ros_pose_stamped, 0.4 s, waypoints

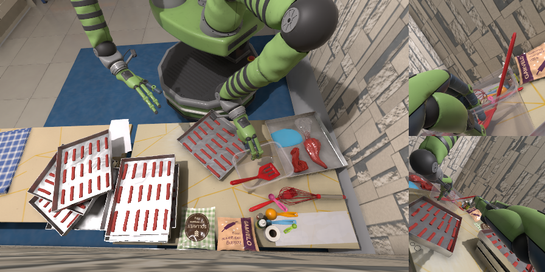R 492 172 481, 3 38 -93, 8 92 38, 31, tips 62 122 85, 27 162 112, 4 173 119. L 342 597 393, 13 49 -86, -21 -83 -51, 28, tips 15 -20 147, 23 -62 144, 6 -62 144. Camera 648 750 1117, -28 -41 -87, -72 69 -9
right_pose: {position: {x: 0.4922, y: 0.1719, z: 0.4806}, orientation: {x: 0.042, y: 0.980, z: 0.192, w: 0.008}}
right_gripper: {position: 0.0311}
right_thumb: {thumb_x: 0.0622, thumb_y: 0.1217, thumb_z: 0.0848}
right_index: {index_x: 0.0272, index_y: 0.1621, index_z: 0.1120}
right_middle: {middle_x: 0.0044, middle_y: 0.1735, middle_z: 0.1189}
left_pose: {position: {x: 0.3416, y: 0.5966, z: 0.3929}, orientation: {x: -0.957, y: 0.122, z: -0.036, w: 0.261}}
left_gripper: {position: 0.0275}
left_thumb: {thumb_x: 0.0150, thumb_y: -0.0196, thumb_z: 0.1466}
left_index: {index_x: 0.0234, index_y: -0.0621, index_z: 0.1438}
left_middle: {middle_x: 0.0063, middle_y: -0.0622, middle_z: 0.1440}

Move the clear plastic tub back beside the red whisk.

right_pose: {position: {x: 0.4922, y: 0.1720, z: 0.4806}, orientation: {x: 0.042, y: 0.980, z: 0.192, w: 0.008}}
right_gripper: {position: 0.0307}
right_index: {index_x: 0.0270, index_y: 0.1616, index_z: 0.1124}
right_middle: {middle_x: 0.0036, middle_y: 0.1741, middle_z: 0.1192}
left_pose: {position: {x: 0.3425, y: 0.5980, z: 0.3905}, orientation: {x: -0.957, y: 0.122, z: -0.036, w: 0.261}}
left_gripper: {position: 0.0134}
left_thumb: {thumb_x: 0.0150, thumb_y: -0.0270, thumb_z: 0.1466}
left_index: {index_x: 0.0234, index_y: -0.0547, index_z: 0.1438}
left_middle: {middle_x: 0.0063, middle_y: -0.0535, middle_z: 0.1440}
